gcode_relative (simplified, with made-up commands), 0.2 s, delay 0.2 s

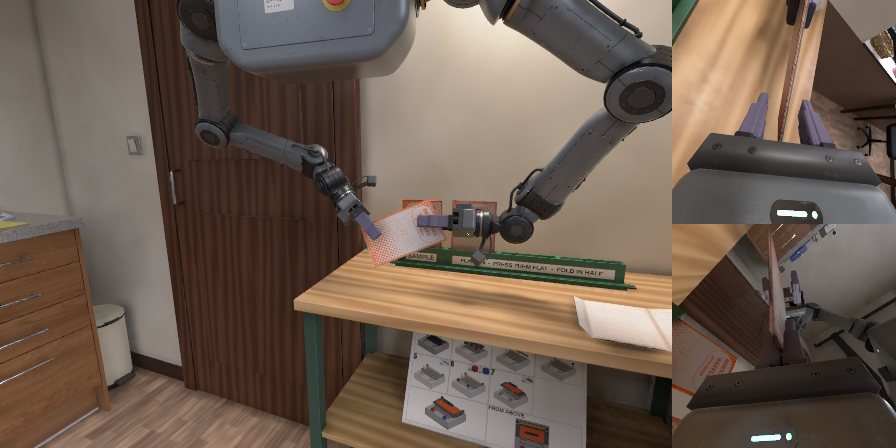R 244 -165 969, 7 100 0, -90 6 44, 7. L 233 -53 933, -34 -69 -64, -91 5 42, 44. Base. Camera -692 -223 1164, 94 28 -21, 28 -96 -3

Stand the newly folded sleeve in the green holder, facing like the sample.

T1 G91 G1 X6.7 Y-23.4 Z12.1 A-3.8 B-1.0 C0.5 S0.4
T2 G91 G1 X8.7 Y25.9 Z17.0 A0.7 B0.7 C1.4 S17.7
